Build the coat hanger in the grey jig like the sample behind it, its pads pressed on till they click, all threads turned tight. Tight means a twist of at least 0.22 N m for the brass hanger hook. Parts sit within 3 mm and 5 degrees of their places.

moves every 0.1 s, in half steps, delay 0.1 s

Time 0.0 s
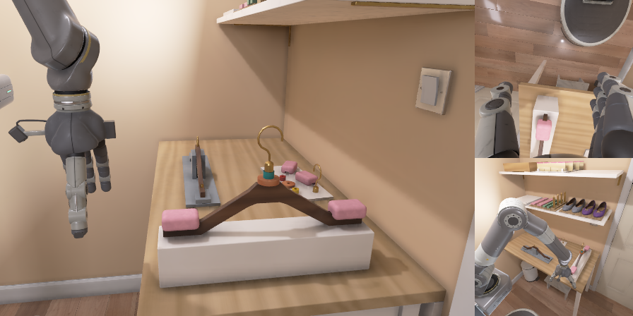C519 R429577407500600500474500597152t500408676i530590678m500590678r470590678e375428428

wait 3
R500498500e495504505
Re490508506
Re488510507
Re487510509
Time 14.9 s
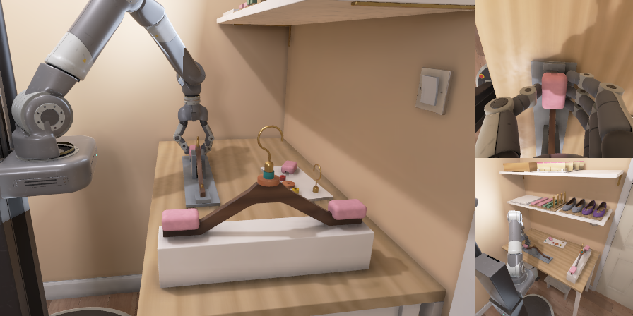C519 R460606588503600501599496516039t500468674i530531678m500531678r470531678e420475521

hold
R500500500t500520493i500488497m500488497r500488497
Rt500500499i500499500m500499500r500499500
R500498500t500499500i500501500m500501500r500501500
R500492500t500498500i500503500m500503500r500503500
R500472500t500498500i500504500m500504500r500504500
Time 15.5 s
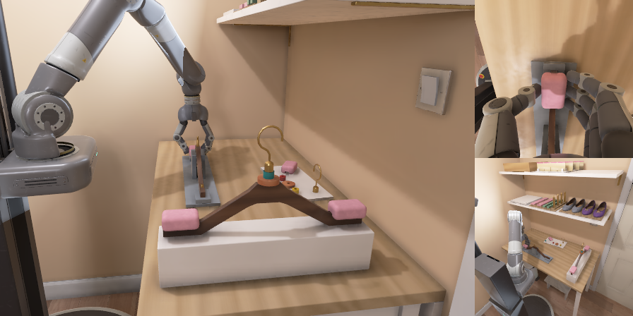C519 R460606588503600501599497516043t500465674i530532678m500532678r470532678e420474521

R507452498t500492501i500509500m500509500r500509500
R537450487500504500500t500491501
R573462476499508502500t500493501
R598478467499514502500t500496501
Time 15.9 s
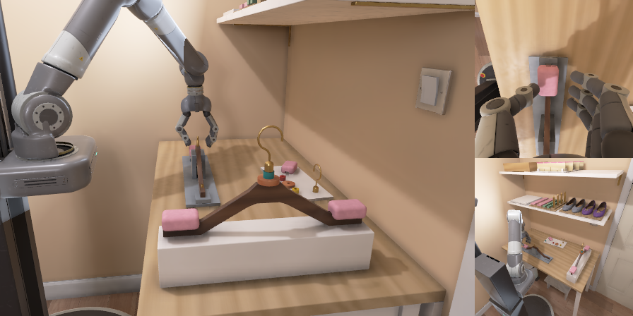C519 R468596586503600501599497514059t500458675i530540678m500540678r470540678e419472517

R611490464499518502500e549524488
R614494463499520502500e555530490
R614498463499522502500
R614498463500524500500
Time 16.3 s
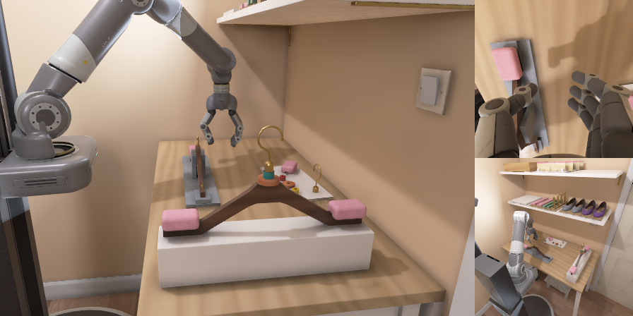C519 R490594578502600500600498501061t500456676i530541678m500541678r470541678e428477515

R614498463500524500500
R614500463500524500500
R614502463500524500500
R614504463500524500500
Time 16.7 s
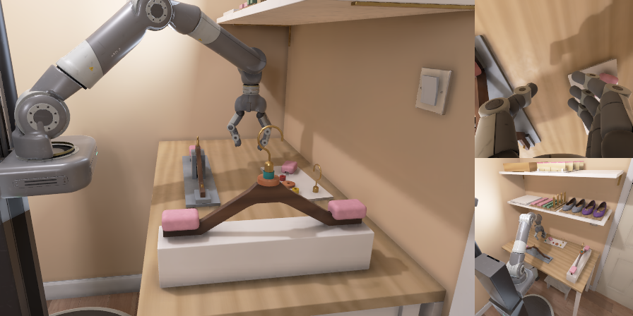C519 R518594569500600499598500480061t500456676i530541678m500541678r470541678e443490516

R612506462501522498500
R605512466502518499500
R593518471502512501500
R572526478500508500500
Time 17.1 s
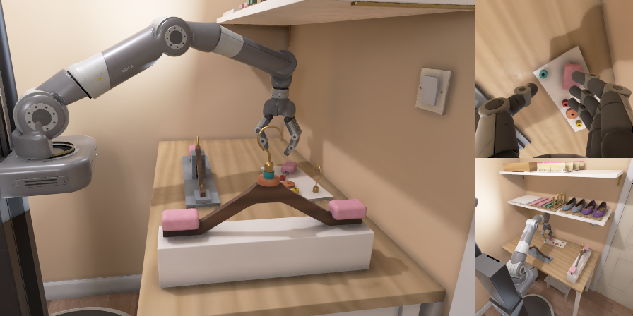C519 R541596562499600500594501466061t500456676i530541678m500541678r470541678e456509517

R550532485
R522520494501502496500
hold
hold
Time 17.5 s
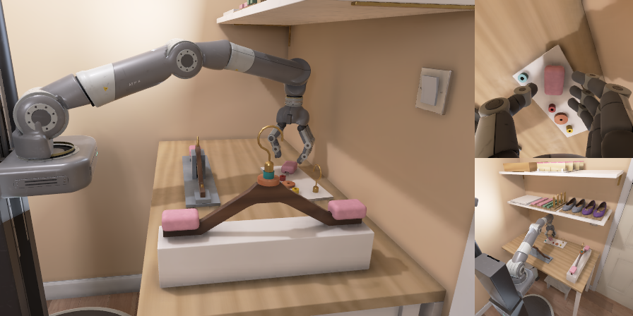C519 R548601559500600500593500464061t500456676i530541678m500541678r470541678e460518517

hold
R502516501
R504530501
R502536501
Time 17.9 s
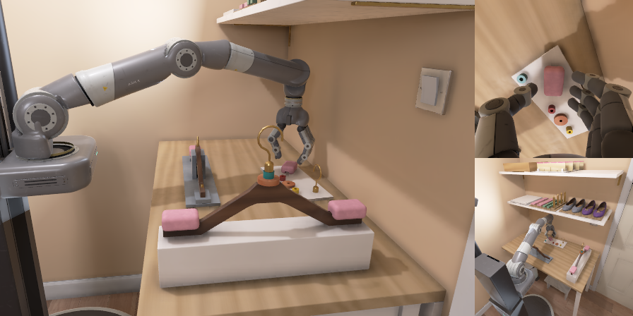C519 R548604560500600500593500464061t500456676i530541678m500541678r470541678e460519517

R502534501
R500528500
R500522500
R500512500
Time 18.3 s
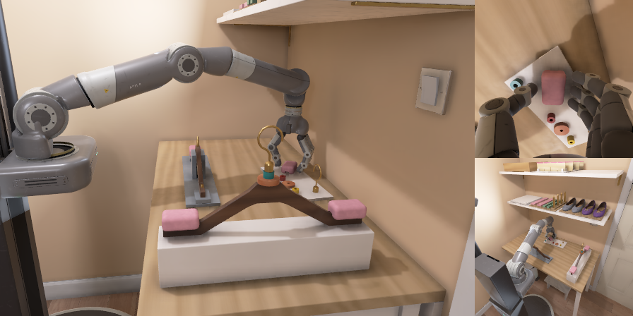C519 R548610560500600500593500464061t500456676i530541678m500541678r470541678e461521517

hold
hold
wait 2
R500500500t500508500i500492500m500492500r500492500
Rt500512500i500488500m500488500r500488500
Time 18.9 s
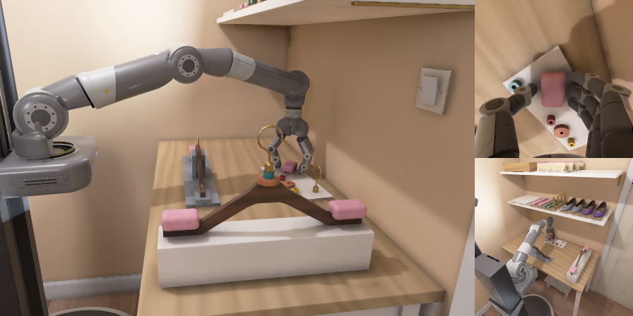C519 R548611560500600500593500464060t500457676i530540678m500540678r470540678e461521517

Rt500512500i500488500m500488500r500488500
Rt500505499i500498500m500498500r500498500
Rt500518495i500492498m500492498r500492498
R500496500t500532487i500484495m500484495r500484495
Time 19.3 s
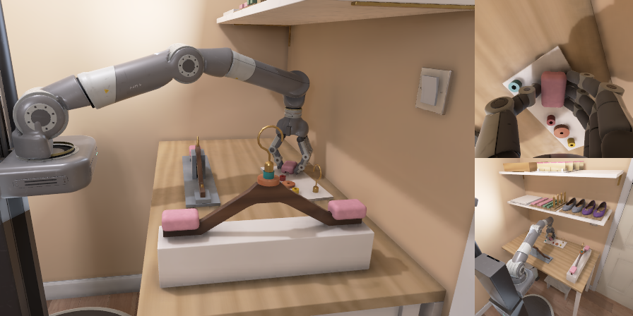C519 R548611560500600500593500464042t500466675i530532678m500532678r470532678e461522517

R499476498t500540482i500478493m500478493r500478493
R493454494500498500500t500538483m500478493r500478493
R476460481500496500500t500538483i500476493m500476493r500476493
R459478466500494500500
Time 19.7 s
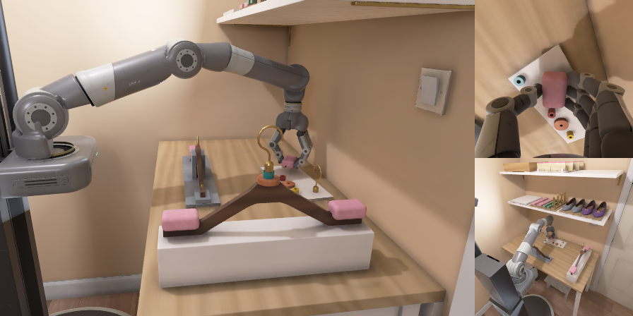C519 R546604558500600500594500465039t500469674i530531678m500531678r470532678e459514515

R449486459500492500500
R440486455498490499500
R429488448498488501500e459418454
R423490440499484502500e456420449
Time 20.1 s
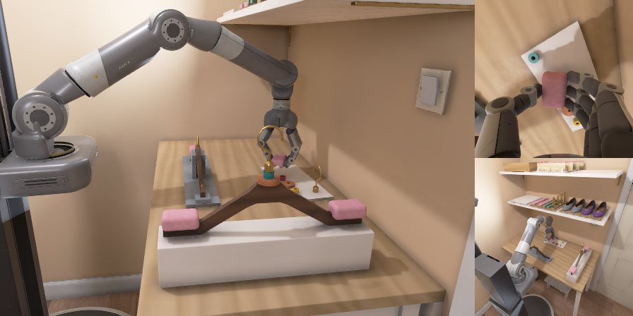C519 R533601548501600500596499473039t500469674i530531678m500531678r470531678e450494507

R416490429500480500500e445418450
R406490427500478500500
R402492426499478502500
R403492424498476501500
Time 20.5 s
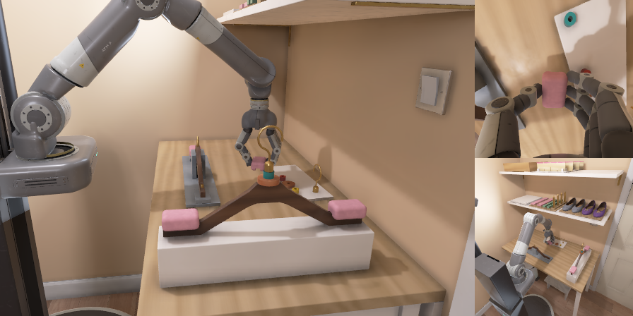C519 R516599534502600501599498487039t500469674i530531678m500531678r470531678e440480498

R405494424498476499500
R403494424500478500500
R405496424499478502500
R408498427499480502500
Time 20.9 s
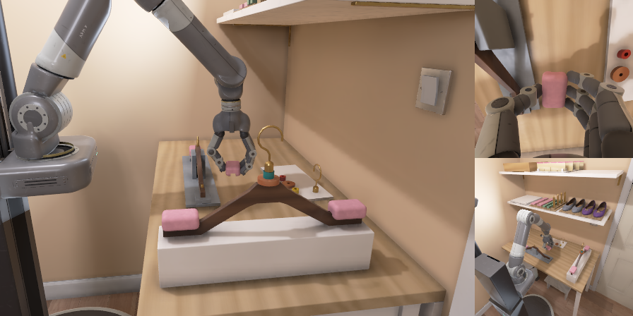C519 R492598515504600501600496507039t500469674i530531678m500531678r470531678e420464486

R418500436499486502500
R430502446498490501500
R449506459498494501500
R466510472499496502500
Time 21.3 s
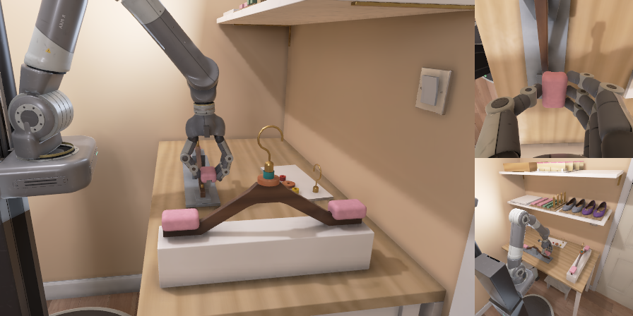C519 R476598503505600501599495515039t500469674i530531678m500531678r470531678e407459482

R483512485
R497510495
hold
hold
